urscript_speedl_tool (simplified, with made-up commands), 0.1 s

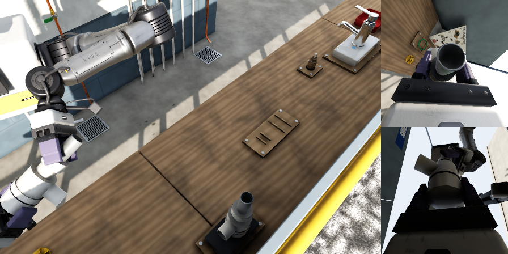R -390 616 256, 68 -47 56, -62 3 79, 67. L -295 553 331, 25 50 -83, -11 -84 -54, 53. Base. Camera 901, 0 80 60, 100 0 0

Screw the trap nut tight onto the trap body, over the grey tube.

right: speedl(in_tool([-0.001, 0.008, 0.003, 0.04, 0.04, 2.10]), a=5)
right: rq_move(97)
left: speedl(in_tool([-0.001, 0.006, -0.006, -1.08, 0.02, 0.66]), a=5)
left: rq_move(137)
set_base([0.000, 0.000, 0.00])
